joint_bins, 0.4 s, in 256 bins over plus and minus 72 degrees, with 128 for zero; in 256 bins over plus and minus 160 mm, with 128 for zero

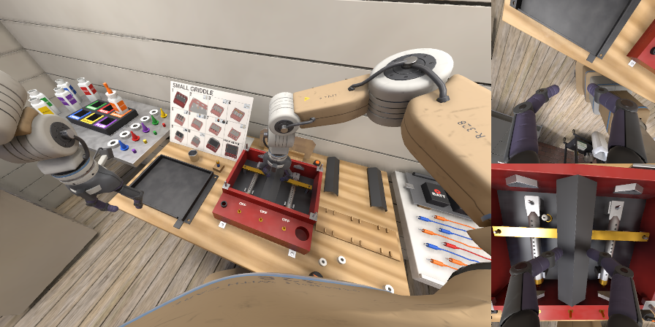R joints 97 10 -119 85 -67 1 -75, 436 -177 937, 11 -10 -99, -50 -86 3, 38, tips 0 -24 144, 0 30 146. L joints 126 38 -125 126 -64 15 -97, 326 272 1054, 0 0 -100, 0 -100 0, 44, tips 0 31 146, 0 -30 147. Torso joints 592. Base. Camera 94 -11 1457, 63 -10 -77, -15 -99 0

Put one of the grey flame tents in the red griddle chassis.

126 127 127 126 129 127 127 46 128 128 128 128 128 128 128 128 128 128 128 128 128 90 128 128 128 128 128 128 128 128 128 128
